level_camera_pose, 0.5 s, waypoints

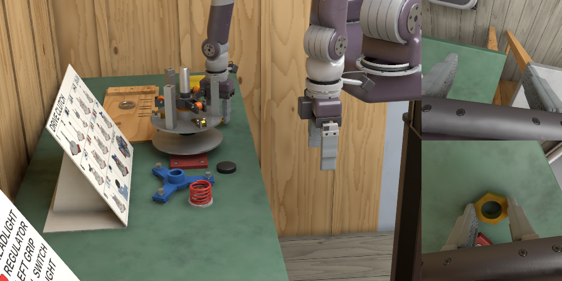R -3 833 1961, 1 100 -1, 91 -2 -41, 43. L 197 605 1238, 0 100 0, 9 0 -100, 94. Base. Camera 856, -1 42 91, 100 3 0
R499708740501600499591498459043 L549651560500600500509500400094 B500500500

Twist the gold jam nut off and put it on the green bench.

R499710740500600500591500458033 L549651559
